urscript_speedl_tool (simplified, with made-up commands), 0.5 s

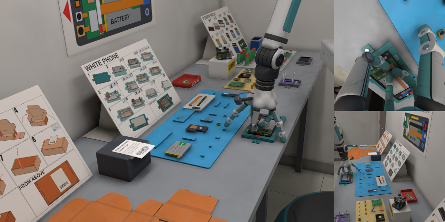R 273 558 1112, -11 99 3, 47 2 88, 11, tips 0 -13 133, 95 -31 142, 8 11 133, -8 11 132, -96 -31 142. Base. Camera 576, -2 39 92, 100 6 0

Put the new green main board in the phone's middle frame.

speedl(in_tool([-0.005, 0.003, 0.001, 0.00, -0.01, 0.00]), a=5)
rq_move(255)
set_thumb([0.000, 0.000, 0.000])
set_index([0.000, 0.000, 0.000])
set_middle([-0.002, -0.002, -0.003])
set_ring([0.000, 0.004, 0.002])
set_little([0.000, 0.000, 0.000])
set_base([0.000, 0.000, 0.000])
